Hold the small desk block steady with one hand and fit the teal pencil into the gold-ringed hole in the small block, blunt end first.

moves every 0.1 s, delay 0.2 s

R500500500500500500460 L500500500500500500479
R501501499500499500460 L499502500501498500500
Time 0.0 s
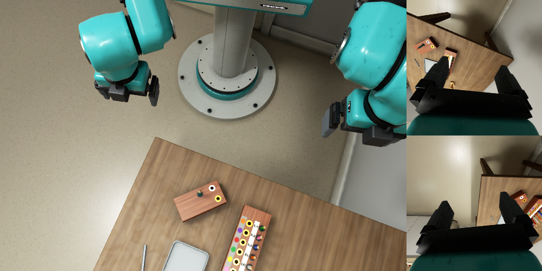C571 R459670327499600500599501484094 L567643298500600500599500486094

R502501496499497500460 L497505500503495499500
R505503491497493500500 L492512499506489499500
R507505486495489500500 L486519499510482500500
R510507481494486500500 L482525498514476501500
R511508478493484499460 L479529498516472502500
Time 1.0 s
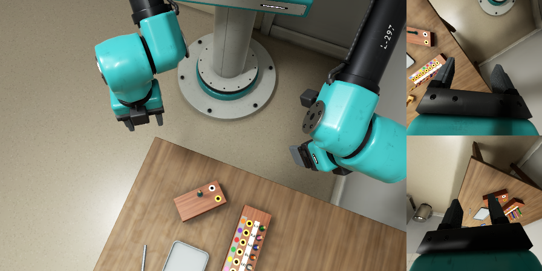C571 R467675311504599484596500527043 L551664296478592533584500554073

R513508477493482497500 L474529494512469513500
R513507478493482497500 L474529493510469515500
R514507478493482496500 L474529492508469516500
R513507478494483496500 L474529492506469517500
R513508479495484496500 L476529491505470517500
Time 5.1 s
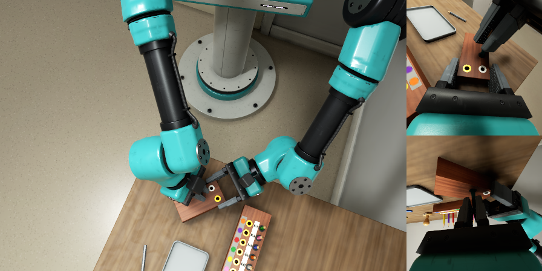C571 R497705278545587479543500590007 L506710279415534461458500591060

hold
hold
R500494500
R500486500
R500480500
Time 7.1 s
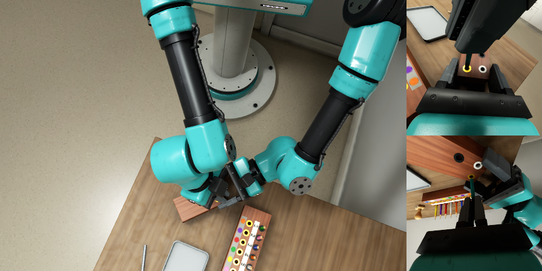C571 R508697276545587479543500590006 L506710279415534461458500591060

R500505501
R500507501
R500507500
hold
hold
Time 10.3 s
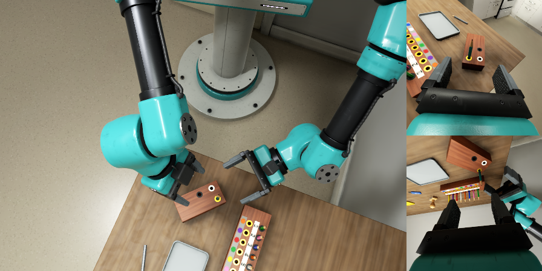C571 R490676278545587478543500590073 L520699285415534460458500591093

R500500500
hold
hold
hold
hold
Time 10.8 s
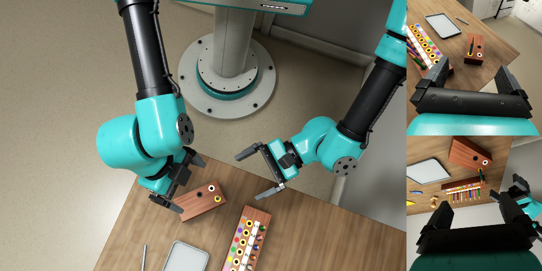C571 R490676278545587479543500590094 L524696287415534461458500591094

hold
hold
hold
hold
hold
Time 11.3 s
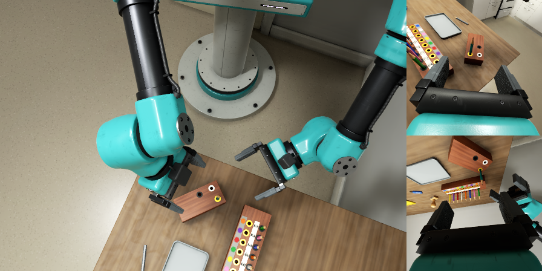C571 R490676278545587479543500590094 L524696287415534461458500591094

hold
hold
hold
hold
hold
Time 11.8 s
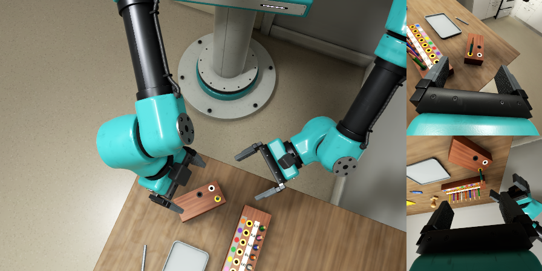C571 R490676278545587479543500590094 L524696287415534461458500591094

done
